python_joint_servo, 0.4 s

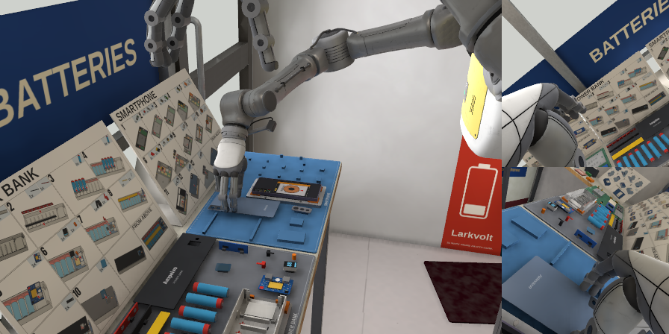R joints 68 32 -78 88 93 -45 -30, 623 41 885, -2 1 -100, -1 100 1, 59, tips 13 14 134, 26 88 135, 7 90 135, -11 43 65. L joints 16 94 27 117 94 -94 33, 484 506 1345, 0 0 -100, -100 0 0, 104, tips 9 10 133, 25 -112 135, 6 -113 135, -11 -113 131. Torso joints 791. Base. Camera 299 1016 1464, 25 -87 -43, -96 -27 -1
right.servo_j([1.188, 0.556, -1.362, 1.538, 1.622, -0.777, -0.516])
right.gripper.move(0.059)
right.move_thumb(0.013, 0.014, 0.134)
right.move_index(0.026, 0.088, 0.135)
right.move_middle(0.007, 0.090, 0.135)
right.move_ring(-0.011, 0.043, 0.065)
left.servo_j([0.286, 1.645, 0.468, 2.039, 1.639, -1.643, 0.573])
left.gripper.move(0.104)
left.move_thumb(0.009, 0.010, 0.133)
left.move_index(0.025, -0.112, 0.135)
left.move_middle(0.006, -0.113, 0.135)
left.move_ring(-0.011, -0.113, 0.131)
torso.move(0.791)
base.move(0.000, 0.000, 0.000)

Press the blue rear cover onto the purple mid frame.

right.servo_j([1.195, 0.561, -1.358, 1.547, 1.625, -0.784, -0.508])
right.gripper.move(0.044)
right.move_thumb(0.013, 0.020, 0.134)
right.move_index(0.026, 0.087, 0.135)
right.move_middle(0.007, 0.088, 0.135)
right.move_ring(-0.011, 0.044, 0.063)
left.servo_j([0.285, 1.645, 0.470, 2.039, 1.639, -1.644, 0.573])
